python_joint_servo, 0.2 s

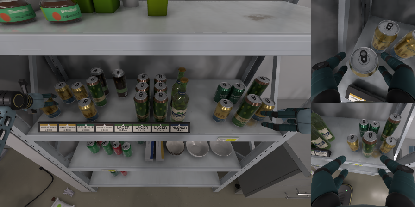R joints -7 35 44 137 60 -99 87, 417 -402 208, 70 9 -71, 14 -99 0, 75, tips 19 -46 131, 19 46 131, -19 46 131, -19 -45 131. L joints 19 47 3 86 33 -65 106, 599 535 95, 66 24 -71, 34 -94 0, 78, tips 19 47 131, 19 -47 131, -19 -47 131, -19 46 131. Torso joints 934. Base. Head 0 45. Camera 135 0 556, 70 0 -71, 0 -100 0
right.servo_j([-0.117, 0.613, 0.767, 2.388, 1.041, -1.722, 1.517])
right.gripper.move(0.075)
right.move_thumb(0.019, -0.046, 0.131)
right.move_index(0.019, 0.046, 0.131)
right.move_middle(-0.019, 0.046, 0.131)
right.move_ring(-0.019, -0.045, 0.131)
left.servo_j([0.334, 0.813, 0.051, 1.504, 0.584, -1.134, 1.842])
left.gripper.move(0.078)
left.move_thumb(0.019, 0.047, 0.131)
left.move_index(0.019, -0.047, 0.131)
left.move_middle(-0.019, -0.047, 0.131)
left.move_ring(-0.019, 0.046, 0.131)
torso.move(0.934)
base.move(0.000, 0.000, 0.000)
head.move(-0.001, 0.786)

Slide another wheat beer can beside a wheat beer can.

right.move_index(0.019, 0.045, 0.131)
left.servo_j([0.334, 0.810, 0.049, 1.497, 0.582, -1.128, 1.840])
left.move_ring(-0.019, 0.047, 0.131)
head.move(0.001, 0.786)
